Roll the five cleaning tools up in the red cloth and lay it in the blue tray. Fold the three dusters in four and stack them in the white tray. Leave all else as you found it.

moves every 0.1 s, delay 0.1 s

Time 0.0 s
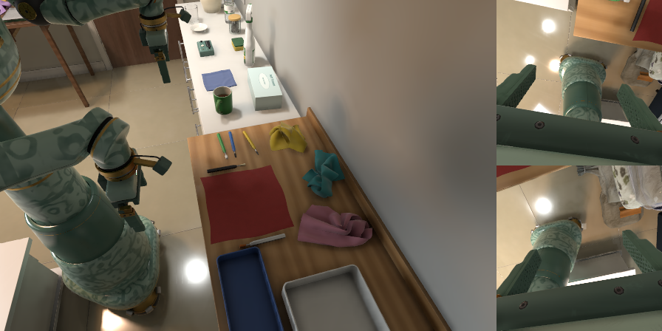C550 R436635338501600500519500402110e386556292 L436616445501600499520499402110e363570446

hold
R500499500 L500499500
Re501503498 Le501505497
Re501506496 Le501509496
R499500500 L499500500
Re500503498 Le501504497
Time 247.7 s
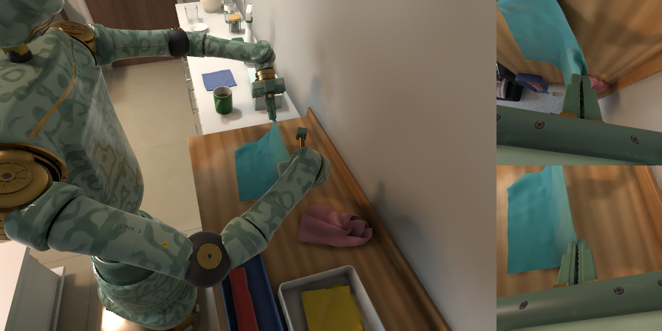C550 R530660386501576564597483518002e477618300 L519660441519570431598493519002e436614483

R510501497495492488500 L512501497501488502500
R511501497494491487500 L513501497500487502500
R512500496494490486500 L514501496501486501500
R512500496495491486500 L513501496501487501500
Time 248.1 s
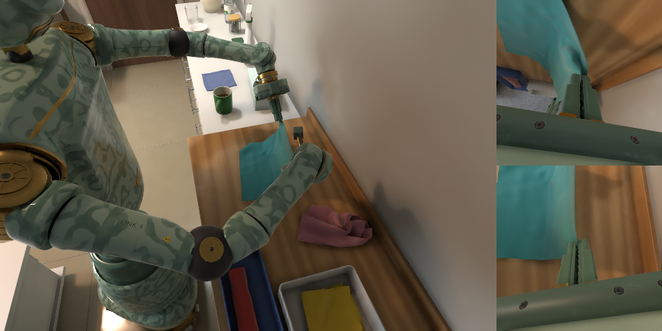C550 R534661385507581559589469533002e478616302 L524661440529571436593495536002e437613483

R511501497495492487500 L512500497501488502500
R509501498495493489500 L511500498501489501500e503494499
R507500498496494491500 L509500498500491501500e503494499
R506500498497495492500 L507500498500493501500
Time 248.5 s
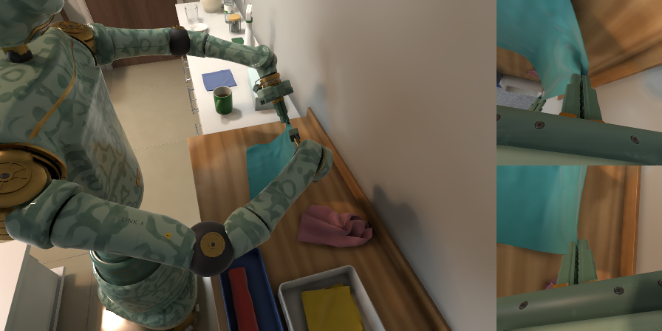C550 R539661384515583554578456546002e479615304 L530661439538573442585497552002e438612482

R505500498498496494500 L506500498501494501500
R502500499499498497500
hold
hold
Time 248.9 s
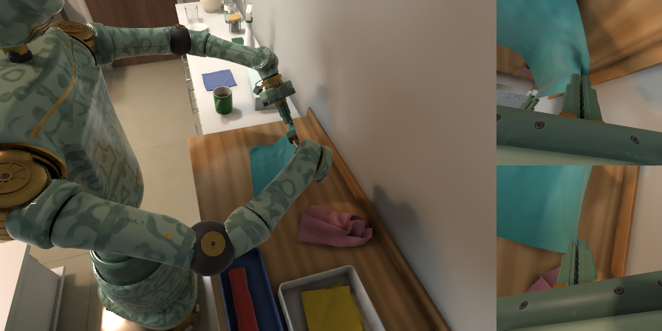C550 R541661383518583552572452550002e479615304 L532661438540573445582498557002e439611481

hold
hold
hold
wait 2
R496501496499501499500 L499502498500498500500
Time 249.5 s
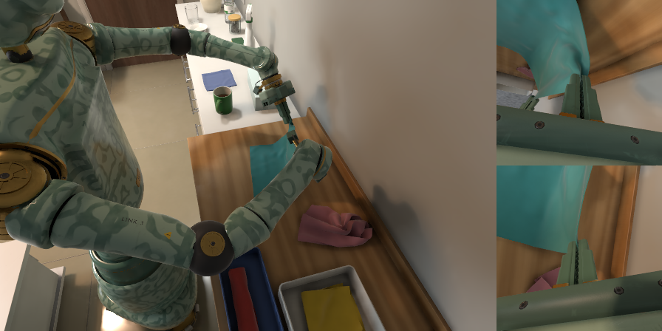C550 R541661383518583552572452550002e479615304 L532661438540573445582498557002e439611481

R492504493498502497500 L499504496
R489506493498502497500e498500485 L498505495500498500500
R489506494498503498500 L497506496500497500500
R490506496498503498500 L496507497500497500500
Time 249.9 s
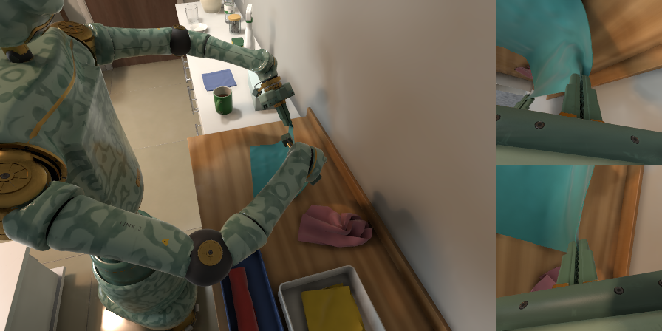C550 R537664381523584549572451549002e478616298 L531663436542573447580498560002e438612482

R489507497498502497500 L495507498500498500500
R489508497498503497500 L493508499500498500500
R490508498498504497500 L491509499500497501500
R490509499498504497500 L489510499500497501500
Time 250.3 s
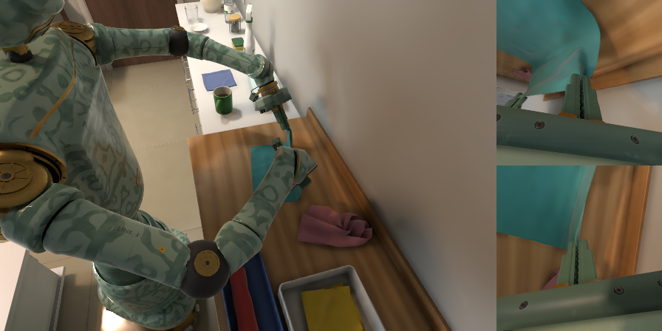C550 R533667380528584546572450548002e476617295 L529667436543573448578498562002e437613483

R489510500498503497500 L488510500500497500500
R488510499498503496500 L487509500500497500500
R487509499498504496500 L486509499500497501500
R485509499497504497500 L486509499500497501500
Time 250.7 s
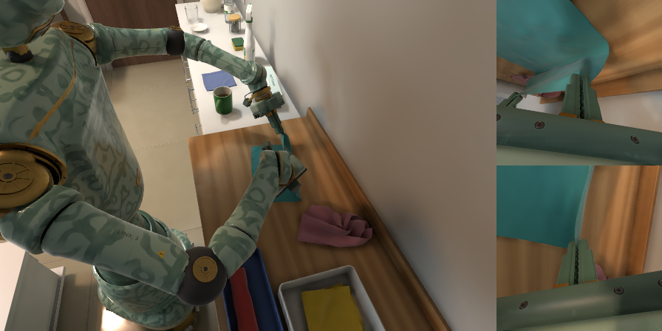C550 R528672379536584541572447545002e474620293 L524672435545574450575499566002e432614487

R485510499497504497500 L485510499500497500500
R485510499497504496500 L484510499500497500500
R484510499498504496500 L484509499500497501500
R484510499498504497500 L484509499500497501500
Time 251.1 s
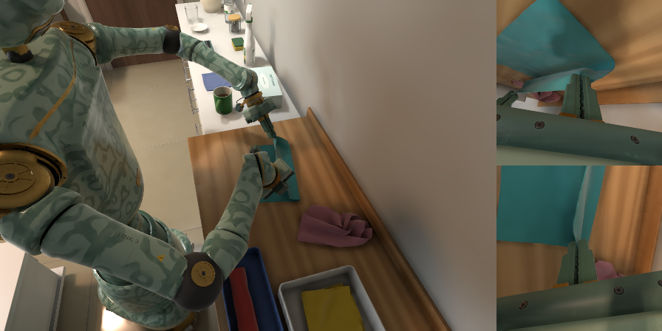C550 R522676379541584536572446543002e473623293 L518676435547574452572499569002e429614490

R484510499498503498500 L484510499
R487508500498502498500 L486509499500499500500e495497505
R490506500499501498500 L490506498500499500500e500493503
R491505499499501499500 L491505492e512476501
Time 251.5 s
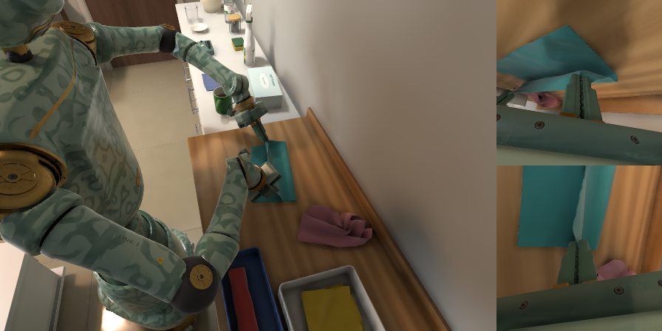C550 R516680379546583531572444541002e471626293 L512680435548574453570500572002e425614493

R491505499499502499500 L491505496500499501500e523456495
R490506499499502498500 L490505503e528445488
R488507499499502498500 L487507505501498501500e530448479
R488506499 L488507505
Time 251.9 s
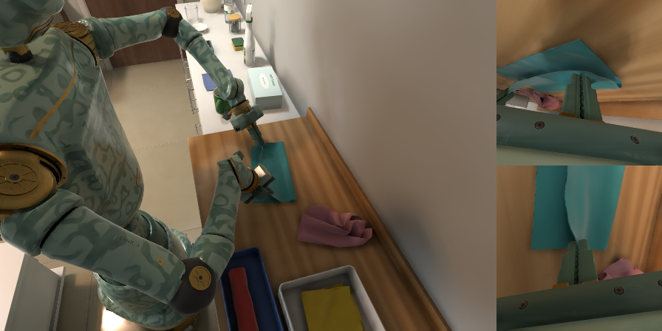C550 R512683378549583529572444540002e470629293 L508683433548574453569501572002e434598490

R490505499 L489505504501499501500e511483489
R493503500 L492504502e506493494
Le502497498
hold
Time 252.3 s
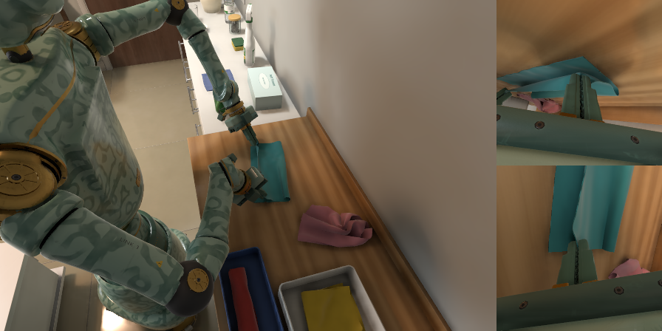C550 R508685378550582528572443539002e469631292 L504685434549575455568500574002e439588485

hold
hold
Le500500500
R498501499 L498501500e500500500
R494503499500501499500 L493503499e499500501
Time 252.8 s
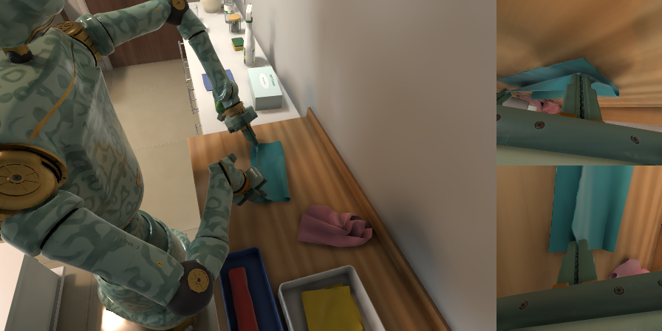C550 R508685378550582528572443540002e469631292 L504685434549575455568500574002e439588485

R491504499 L490505499e498502502
R491504499 L492505499e498503502
R494504499 L494504500501499500500e498502502
R497503499 L497503501e499502501
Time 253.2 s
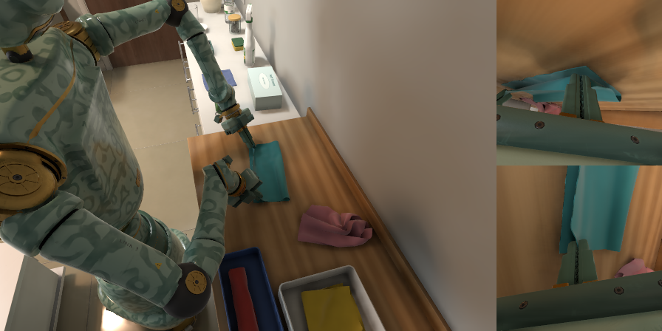C550 R504687378551582527572443539002e467633292 L500687434549575456567500574002e438589486

R498502499499500500510 L498503501500500500510e499501501
R499501499499500500507 L498502501500500500507
R499500499 L498501501500500500507
R498499499500500500506 L499499501
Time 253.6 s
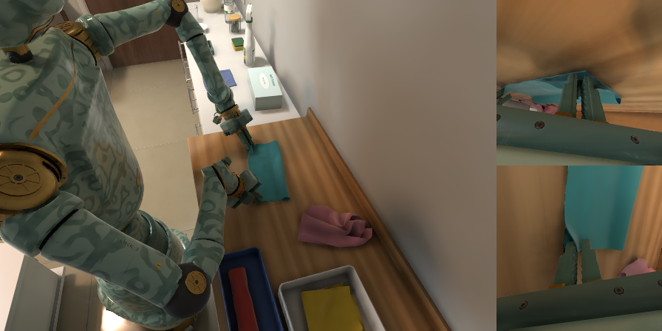C550 R504688377550582527572443539008e467633292 L500688435549575456567500574014e438590486

R497499498500500500508 L497499501
R496498497 L496498502
R494498496 L495498504500500500503
R491498495 L493498506
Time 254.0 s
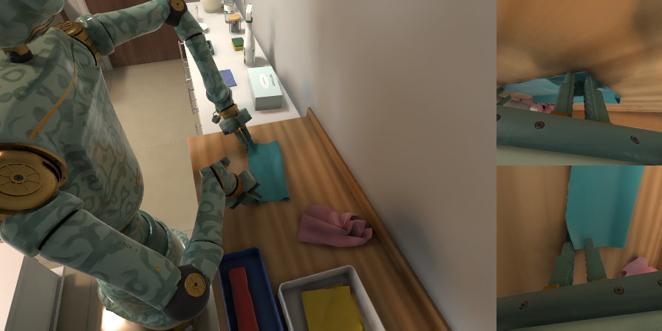C550 R502687376550582527572443539016e466633291 L498688436549575456567500574017e437589488

R490498494 L491498507
R490498493 L490497508
R491496493500500500506 L490495508
R492492493 L490492508
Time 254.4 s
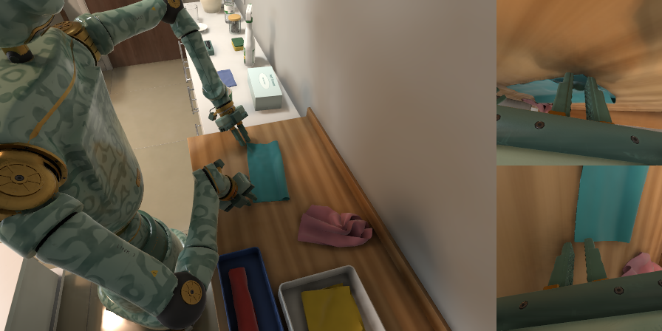C550 R498687374550582527572443540016e465634288 L495687439549575456567500574017e434589490

R492487494500501500503 L490488508500500500503
R492482494 L491486507499501500500
R494482495500500500500 L495491504
R497490498 L499497500500500500500
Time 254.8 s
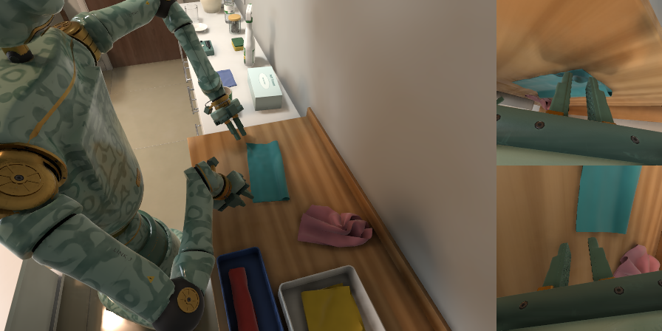C550 R495680371551582527572443539025e465632285 L491682442549574455568500574020e428586495

hold
R500500500 L500500500
hold
hold
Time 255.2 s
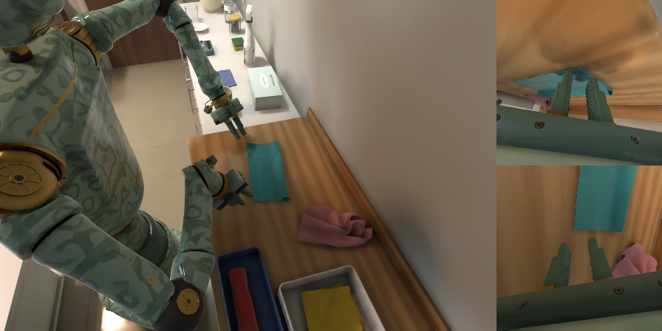C550 R495679371551582527572443539025e465631284 L491682442549574455567500574020e427586496

hold
R502498504497494501503
R504497508494488503500
R505497511493486504500
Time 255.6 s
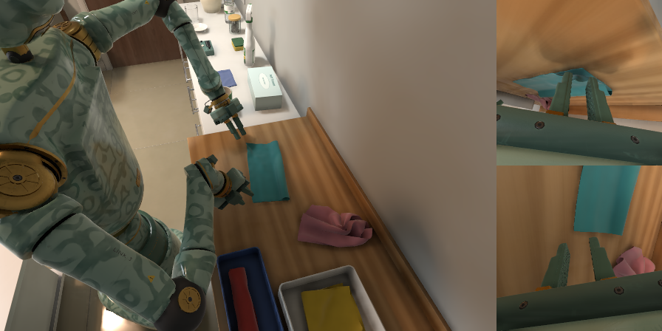C550 R495678372548584527570445545028e466630285 L491682442549574455567500574020e427586496

R505497511494486504500
R506496512494486504500
R507496514493486504503
R508497516493486504500
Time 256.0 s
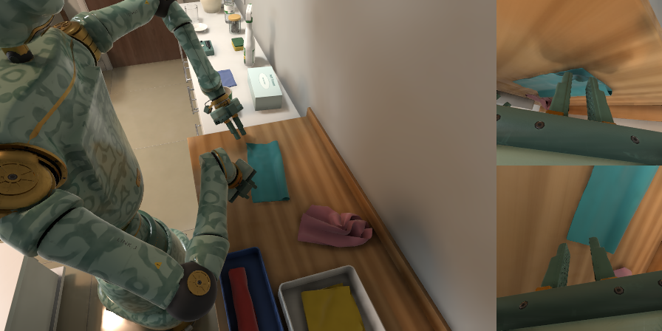C550 R498677377537589527561455565031e471625290 L491682442549575455567500574020e427586496

R509497517493486504500
R510498518493486503500
R510499519493486503503
R510501520493487504500
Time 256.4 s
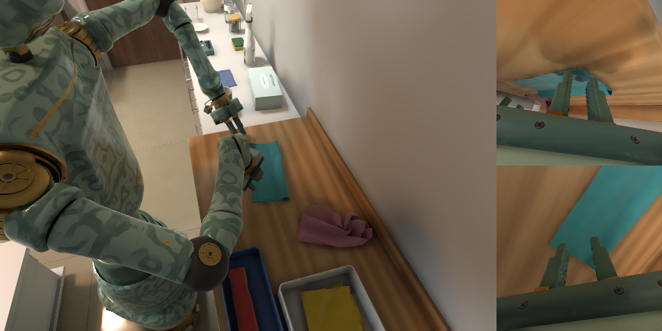C550 R502677385526594524548466581034e476621300 L491682442549575455567500574020e427586496

R511502521493487504500
R511504521493486503500
R510505520494486503504
R509507519494486503500
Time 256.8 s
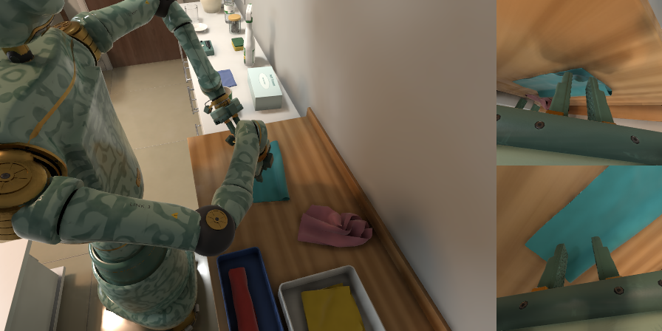C550 R507678394515597518531478593038e478619314 L491682442549575455567500574020e427586496

R509508517493486503500
R508507516493487503500
R508507515493487503503
R507507513493486503500
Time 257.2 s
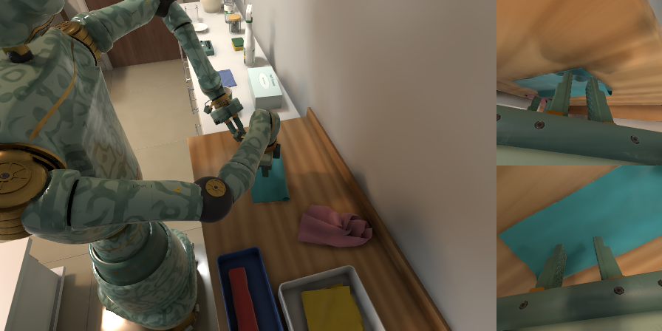C550 R511682402506599510512490599041e477618330 L491682442549575455567500574020e427586496

R506506511494487503500
R506505510495490502500
R505505508496492501500
R502503504
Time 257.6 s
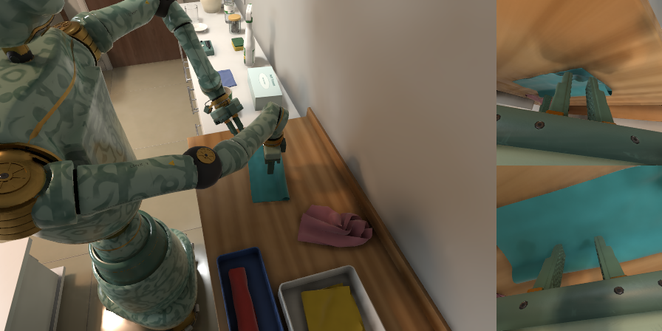C550 R514685407500600502494498600041e470616349 L491682442549575455567500574020e427586496

hold
hold
hold
R500504501
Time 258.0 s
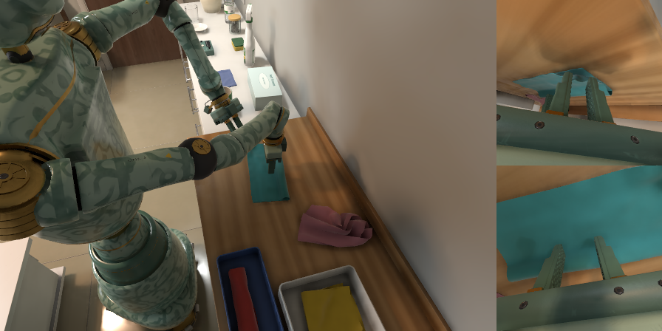C550 R515685408500600501492499600041e467615355 L491682442549575455567500574020e427586496

R500507502499500500500
R499508501
R499506500e486497518
R500504499e490497513
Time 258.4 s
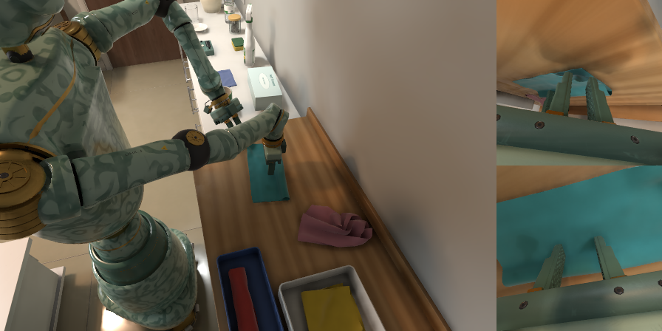C550 R514688408500600500492500600041e464614360 L491682442549575455567500574020e427586496

hold
hold
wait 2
R499500500
R498501499
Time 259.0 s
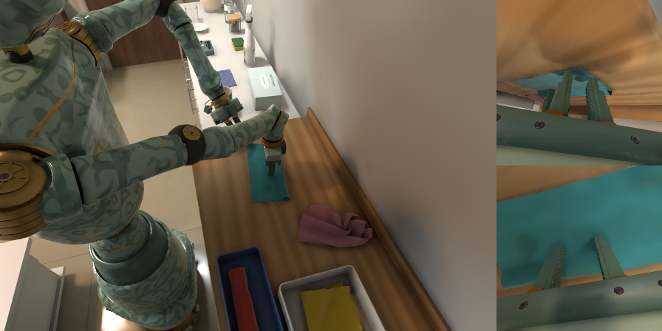C550 R515689408500600500492500600041e461613364 L491682442549574455567500574020e427586496

hold
hold
R500500500
hold
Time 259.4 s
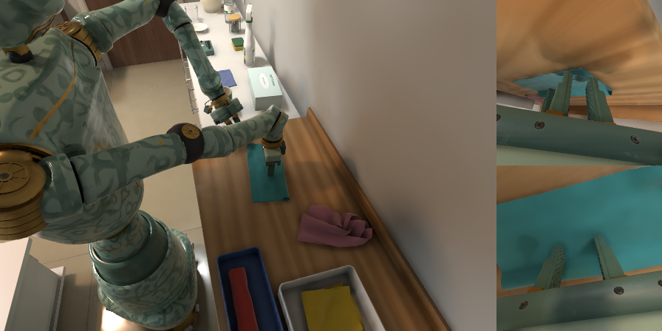C550 R514690408500600500492500600041e460613365 L491682442549575455567500574020e427586496

hold
R503499501500500497486e514509479
R502499501500499494500e524514463
R500500499501499494515
R499500500502500494500
